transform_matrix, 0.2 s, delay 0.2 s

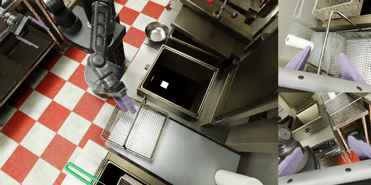R 325 -47 1175, -9 90 -43, 96 -3 -27, 110. L 466 607 1210, 35 74 -57, 5 -63 -78, 66. Camera 587 722 1919, -29 -15 -94, -47 88 1
right matrix: 0.255 0.963 -0.089 0.325 0.438 -0.033 0.899 -0.047 0.862 -0.268 -0.430 1.175; gripper: 0.110
left matrix: 0.935 0.051 0.352 0.466 -0.244 -0.627 0.740 0.607 0.259 -0.778 -0.573 1.210; gripper: 0.066

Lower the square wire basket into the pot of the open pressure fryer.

right matrix: 0.254 0.963 -0.088 0.325 0.438 -0.033 0.899 -0.048 0.862 -0.267 -0.430 1.175
left matrix: 0.935 0.052 0.352 0.470 -0.244 -0.627 0.740 0.618 0.259 -0.778 -0.573 1.203
